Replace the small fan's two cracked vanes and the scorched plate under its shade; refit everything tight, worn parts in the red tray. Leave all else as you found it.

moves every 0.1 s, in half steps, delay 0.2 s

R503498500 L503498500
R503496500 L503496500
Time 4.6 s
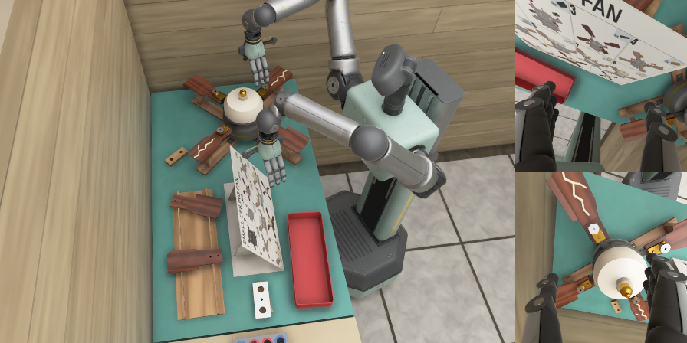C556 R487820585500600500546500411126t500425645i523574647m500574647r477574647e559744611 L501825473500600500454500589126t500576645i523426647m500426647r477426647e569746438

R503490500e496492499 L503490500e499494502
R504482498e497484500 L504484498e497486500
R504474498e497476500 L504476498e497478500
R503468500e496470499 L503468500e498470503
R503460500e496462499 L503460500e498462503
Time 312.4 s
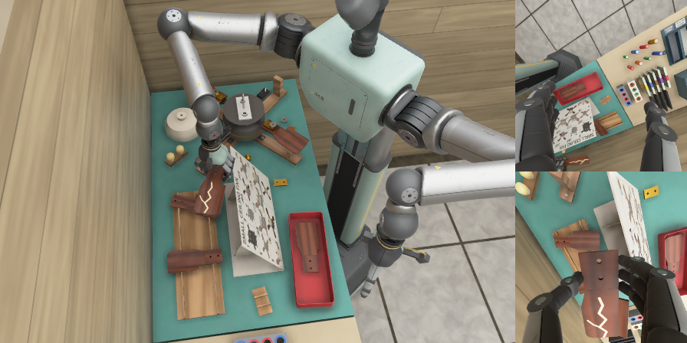C556 R459816461502600500599498484049t500465645i523532647m500532647r477532647e433717524 L566766359499600500456500410126t500576645i523426647m500426647r477426647e637688376

hold
hold
hold
hold
R513498502
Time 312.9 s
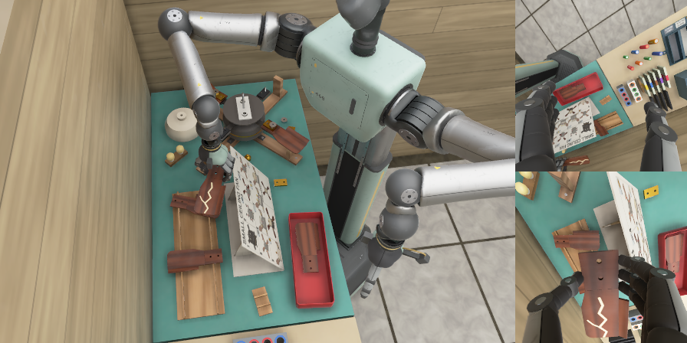C556 R458817460502600500599498484049t500465645i523532647m500532647r477532647e433717524 L565766358500600500456500410126t500576645i523426647m500426647r477426647e637688375

R525498496500498500500
R545498488500496500500
R566500483500496500500
R590500478500496500500e509496430
R605500474500494500500e523476403
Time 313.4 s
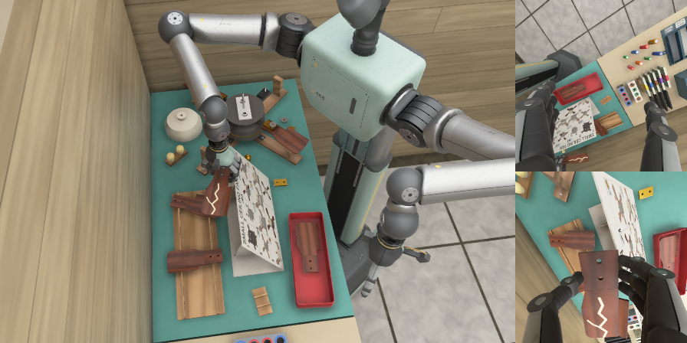C556 R468817458502600500599498486049t500465645i523532647m500532647r477532647e433717517 L566766359500600500456500410126t500576645i523426647m500426647r477426647e637688376

R613508473499492502500e531480389
R616522472499492502500e538506382
R616540472498492499500e545534382
R610556473498494499500e556552385
R610572473498494499500e566568387
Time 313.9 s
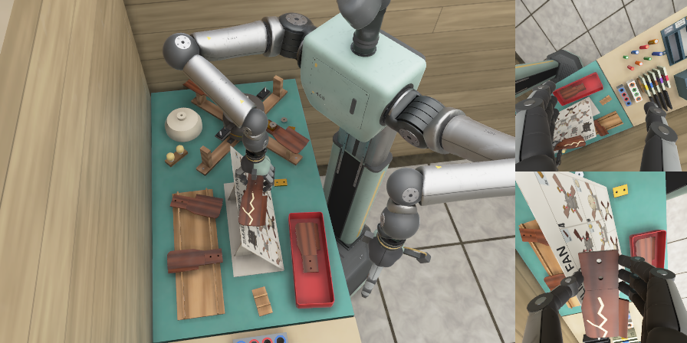C556 R498822450501600500600499493049t500465645i523532647m500532647r477532647e443718487 L566766359500600500456500410126t500576645i523426647m500426647r477426647e637688376

R613584473498492499500e578576391
R611586472498492499500
R606586475497492500500
R590584481497494500500e580586447
R572584485498496499500e567584469
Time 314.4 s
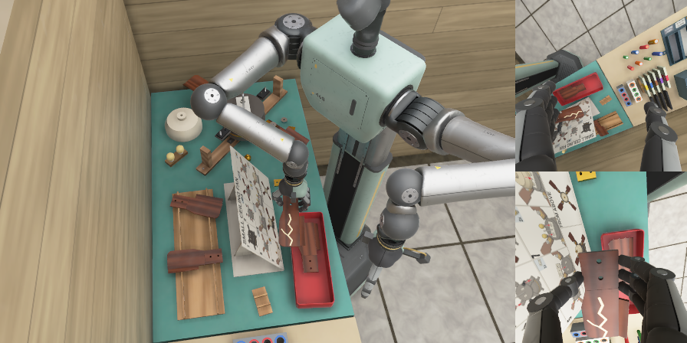C556 R528844443501600500600499499049t500465645i523532647m500532647r477532647e465738460 L566766358500600500456500410126t500576645i523426647m500426647r477426647e637688376

R546572491
R522558496498498499500
R507540500
R500524503
R500508503
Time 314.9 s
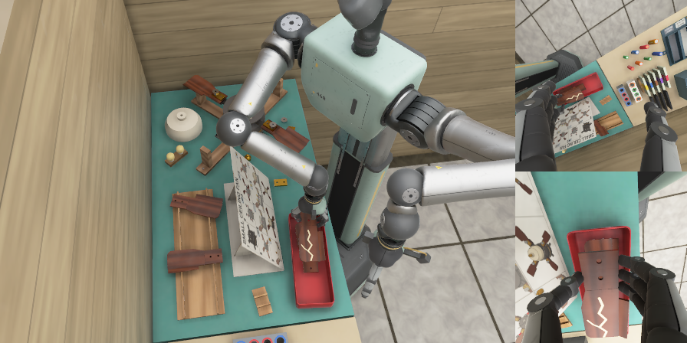C556 R540862440502600500600498501049t500465645i523532647m500532647r477532647e476754456 L566766359500600500456500410126t500576645i523426647m500426647r477426647e637687376

hold
R500498503
hold
hold
hold
hold
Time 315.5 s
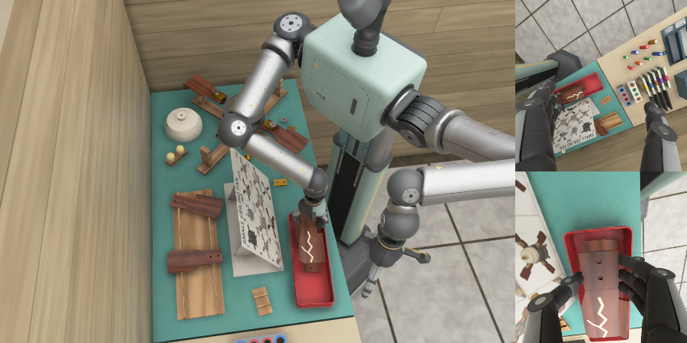C556 R540863440502600500600498501049t500465645i523532647m500532647r477532647e476754456 L566766359500600500456500410126t500576645i523426647m500426647r477426647e637687376

R498498503
hold
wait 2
R503516507e501524508
R504534508499498502500e500546517
R503542510
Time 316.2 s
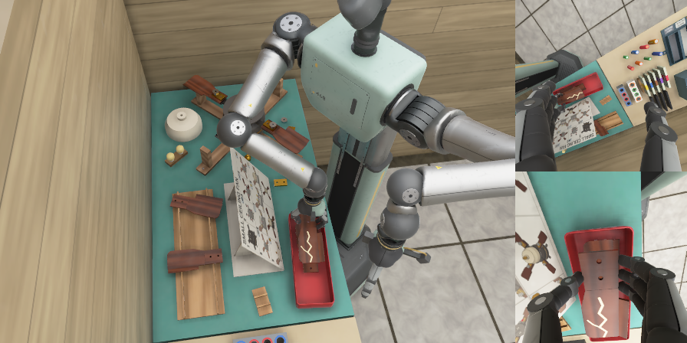C556 R539863440502600500600498501049t500465645i523532647m500532647r477532647e476754456 L566766359500600500456500410126t500576645i523426647m500426647r477426647e637687376

R501542506498498499500
R502538504e503536517
R502534501e501544523
R500528503e503534517
R500520503
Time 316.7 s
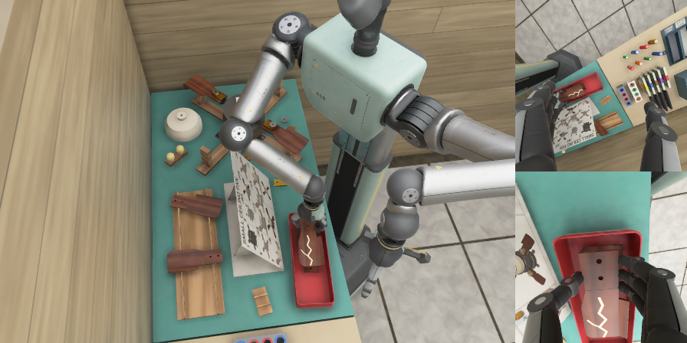C556 R540875441502600500600498502049t500465645i523532647m500532647r477532647e477768461 L566766359500600500456500410126t500576645i523426647m500426647r477426647e637687376

R500510503
hold
hold
hold
R500500503
R500504503
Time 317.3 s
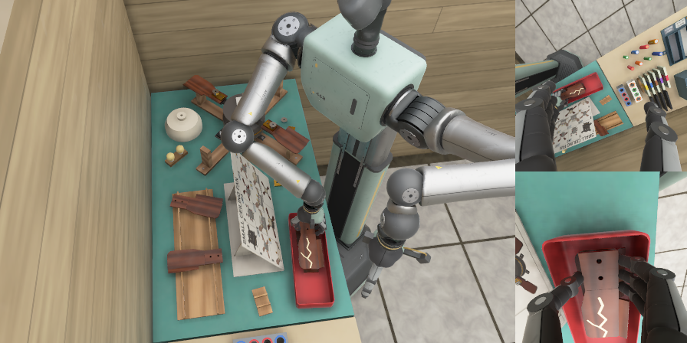C556 R540879441502600499600498502049t500465645i523532647m500532647r477532647e477770463 L566766359500600500456500410126t500576645i523426647m500426647r477426647e637687376

R500508503
R500506503
R500504503
R499504502
R499504502
